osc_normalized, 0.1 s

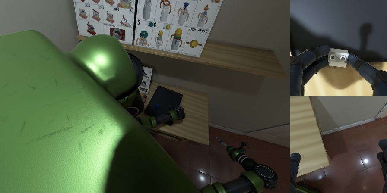R 597 -201 1054, 62 19 -76, 43 -90 13, 126, tips 0 -75 146, 12 74 147, -12 74 147. L 473 196 906, -5 12 -99, 92 38 0, 26, tips 0 21 144, 12 -22 147, -12 -23 147. Base. Head 58 59. Camera 69 57 1805, 27 44 -86, 85 -53 0

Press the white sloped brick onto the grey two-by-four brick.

[0.000, 0.000, 0.000, 0.000, 0.000, 0.000, -1.00, 0.000, 0.000, 0.000, 0.000, 0.000, 0.000, 0.000, 0.000, 0.000, -0.006, 0.008, 0.007, -0.016, 0.002, 0.035, 0.83, 0.000, 0.000, 0.000, 0.000, 0.000, 0.000, 0.000, 0.000, 0.000, 0.000, 0.000, 0.000, 0.000, 0.000]
